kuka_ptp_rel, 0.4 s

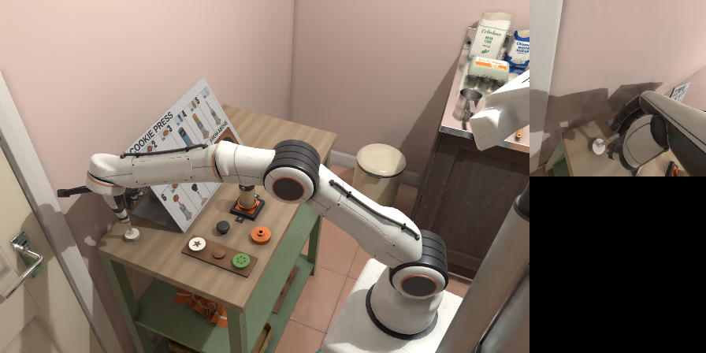R joints -20 46 60 -60 75 62, 812 147 115, 0 0 -100, 66 -75 0, 24, tips 22 44 176, 33 90 178, 9 89 178, -14 57 94, -30 56 85. Torso joints 511. Base. Camera 28 691 1057, 38 -62 -68, -85 -52 0

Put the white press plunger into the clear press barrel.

PTP_REL {A1 -0.02, A2 -0.11, A3 0.23, A4 0.00, A5 -0.11, A6 0.14}
GRIP(13.4)
SET_thumb({thumb_x 0.1, thumb_y 4.0, thumb_z 0.0})
SET_index({index_x 0.0, index_y -6.1, index_z 0.1})
SET_middle({middle_x 0.0, middle_y -7.9, middle_z 0.1})
